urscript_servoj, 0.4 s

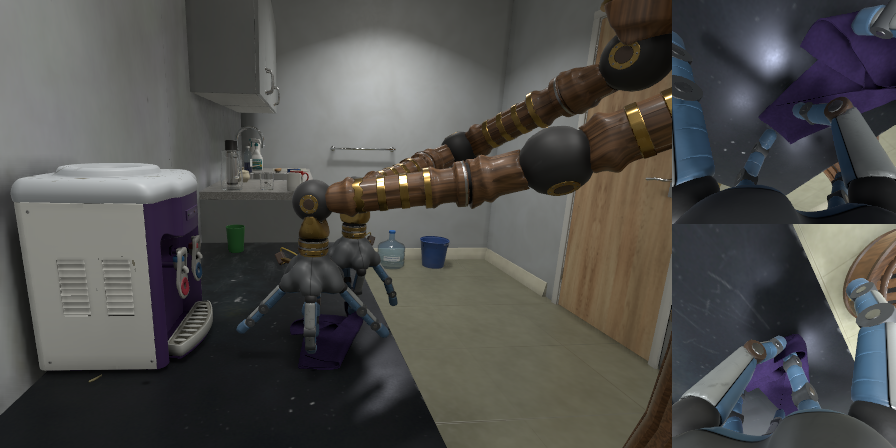R joints 64 65 -105 96 63 -79 -64, 638 -366 789, 0 0 -100, -21 98 0, 0, tips 0 -9 181, 115 0 177, -1 8 183, -116 0 177. L joints -52 62 67 39 -55 -81 99, 741 -196 798, 0 0 -100, -12 -99 0, 42, tips 0 31 179, 145 0 159, 0 -31 179, -145 0 159. Torso joints 393. Camera 774 538 1197, -10 -97 -21, -100 10 2
servoj([1.1097, 1.1380, -1.8364, 1.6734, 1.0955, -1.3728, -1.1090]) # right
rq_move(255) # right
set_thumb([0.000, -0.009, 0.181]) # right
set_index([0.115, 0.000, 0.177]) # right
set_middle([-0.001, 0.008, 0.183]) # right
set_ring([-0.116, 0.000, 0.177]) # right
servoj([-0.9051, 1.0740, 1.1765, 0.6837, -0.9622, -1.4120, 1.7226]) # left
rq_move(200) # left
set_thumb([0.000, 0.031, 0.179]) # left
set_index([0.145, 0.000, 0.159]) # left
set_middle([0.000, -0.031, 0.179]) # left
set_ring([-0.145, 0.000, 0.159]) # left
set_torso([0.393])

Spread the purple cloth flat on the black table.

servoj([1.1093, 1.1372, -1.8371, 1.6724, 1.0951, -1.3722, -1.1098]) # right
set_thumb([0.000, 0.023, 0.160]) # right
set_middle([0.000, -0.038, 0.150]) # right
servoj([-0.9007, 1.0717, 1.1800, 0.6641, -0.9669, -1.3989, 1.8031]) # left
set_index([0.147, 0.000, 0.158]) # left
set_middle([0.000, -0.030, 0.179]) # left
set_ring([-0.147, 0.000, 0.158]) # left
